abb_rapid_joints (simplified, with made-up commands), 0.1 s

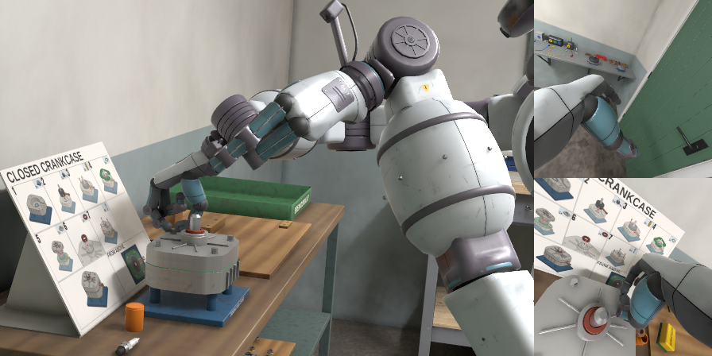R joints 107 26 -83 100 45 -90 83, 787 25 983, 0 0 -100, 98 -18 0, 0, tips 24 45 133, 29 69 136, 9 55 79. L joints 36 56 33 139 25 -115 108, 532 589 1232, 79 5 -61, 9 -100 4, 68, tips 21 2 153, 21 -118 155, 9 -54 93. Torso joints 441. Base. Camera 272 1553 1380, 21 -96 -17, -97 -23 7
T_ROB_R: MoveAbsJ [107.5,25.7,-82.7,100.4,45.3,-90.3,82.8], v10, fine, tool0;
T_ROB_R: g_MoveTo 0.0;
T_ROB_R: Set_thumb [24.4,44.8,132.6];
T_ROB_R: Set_index [28.9,69.1,135.8];
T_ROB_R: Set_middle [8.6,55.3,79.1];
T_ROB_L: MoveAbsJ [36.2,55.7,33.2,138.7,24.8,-115.0,108.3], v10, fine, tool0;
T_ROB_L: g_MoveTo 68.1;
T_ROB_L: Set_thumb [21.2,2.5,153.4];
T_ROB_L: Set_index [21.1,-118.2,154.5];
T_ROB_L: Set_middle [8.8,-53.9,92.9];
Set_torso [441.5];
Set_base [0.0,0.0,0.0];

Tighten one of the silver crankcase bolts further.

T_ROB_R: Set_thumb [24.4,42.4,132.6];
T_ROB_R: Set_index [29.1,70.0,135.8];
T_ROB_R: Set_middle [8.5,55.4,79.0];
T_ROB_L: g_MoveTo 67.8;
T_ROB_L: Set_thumb [21.2,1.5,153.4];
T_ROB_L: Set_index [21.2,-117.8,154.2];
T_ROB_L: Set_middle [8.8,-53.9,93.0];
Set_base [0.0,0.1,0.0];
